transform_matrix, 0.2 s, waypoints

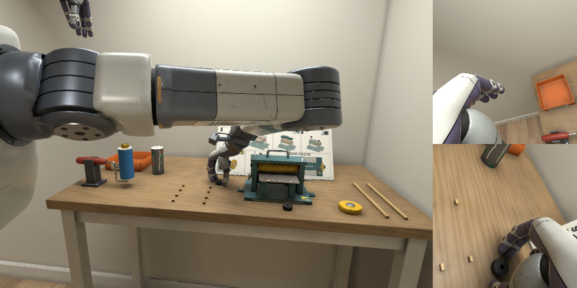R 486 -485 14, 0 0 -100, 89 46 0, 38, tips 15 20 124, 24 73 125, 6 73 125, -10 40 66, -21 39 59. L 512 -97 476, 0 0 -100, -100 0 0, 96, tips 15 12 123, 21 -106 124, 4 -106 125, -13 -107 122, -28 -104 102. Base. Camera -299 -344 335, 96 -16 -24, -16 -99 1
right matrix: -0.463 0.886 -0.002 0.486 0.886 0.463 -0.002 -0.485 -0.001 -0.003 -1.000 0.014; gripper: 0.038; thumb: 0.015 0.020 0.124; index: 0.024 0.073 0.125; middle: 0.006 0.073 0.125; ring: -0.010 0.040 0.066; little: -0.021 0.039 0.059
left matrix: 0.000 -1.000 0.000 0.512 -1.000 0.000 0.000 -0.097 0.000 0.000 -1.000 0.476; gripper: 0.096; thumb: 0.015 0.012 0.123; index: 0.021 -0.106 0.124; middle: 0.004 -0.106 0.125; ring: -0.013 -0.107 0.122; little: -0.028 -0.104 0.102
base: 0.000 0.000 0.000

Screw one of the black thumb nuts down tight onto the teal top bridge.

right matrix: -0.463 0.886 -0.002 0.486 0.886 0.463 -0.003 -0.485 -0.002 -0.003 -1.000 0.014; gripper: 0.030; thumb: 0.015 0.025 0.124; index: 0.024 0.069 0.125; middle: 0.006 0.069 0.125; little: -0.021 0.039 0.060
